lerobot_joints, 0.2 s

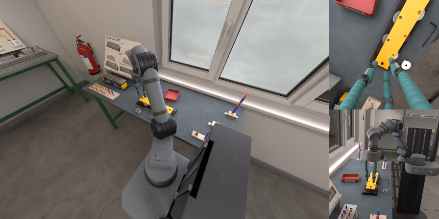R joints 63 -28 30 81 -23 80 -129, 466 -376 98, 1 -1 -100, -95 32 -1, 41. Torso joints 629. Base. Head -59 49. Camera -19 102 670, 34 -56 -75, -86 -51 0
{"j1.pos": 63.0, "j2.pos": -28.0, "j3.pos": 30.4, "j4.pos": 81.1, "j5.pos": -23.2, "j6.pos": 80.1, "j7.pos": -129.2, "grip.pos": 32, "t1.pos": 628.8, "forward.pos": 0.0, "left.pos": 0.0, "turn_left.pos": 0.0, "pan.pos": -59.1, "tilt.pos": 49.0}

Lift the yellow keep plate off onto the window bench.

{"j1.pos": 62.1, "j2.pos": -25.7, "j3.pos": 28.6, "j4.pos": 84.1, "j5.pos": -22.4, "j6.pos": 79.0, "j7.pos": -105.9, "grip.pos": 63, "t1.pos": 628.2, "forward.pos": 0.0, "left.pos": 0.0, "turn_left.pos": 0.0, "pan.pos": -59.1, "tilt.pos": 49.0}
